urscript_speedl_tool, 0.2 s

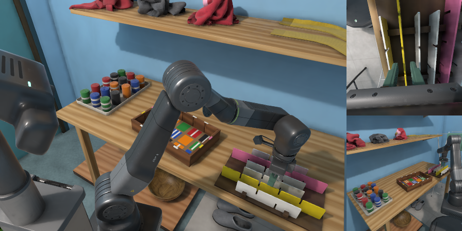R 359 669 520, 0 100 0, 52 0 85, 26. Base. Camera 768, 0 60 80, 100 -1 0

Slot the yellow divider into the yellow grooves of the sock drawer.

speedl(in_tool([-0.010, -0.001, 0.014, 0.00, 0.00, 0.00]), a=5)
rq_move(195)
set_base([0.000, 0.000, 0.00])
